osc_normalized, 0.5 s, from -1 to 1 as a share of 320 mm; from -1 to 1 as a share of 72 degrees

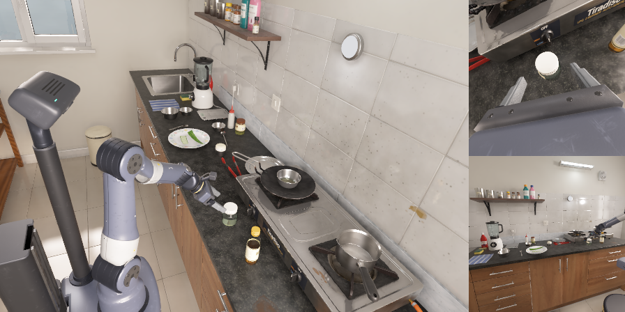R 479 194 122, 70 -10 -71, -15 -99 0, 92. Base. Camera 85 -666 931, 39 76 -53, 91 -41 8

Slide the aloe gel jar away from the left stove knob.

[0.027, -0.003, -0.052, 0.000, 0.000, 0.000, -0.60, 0.000, 0.000, 0.000]
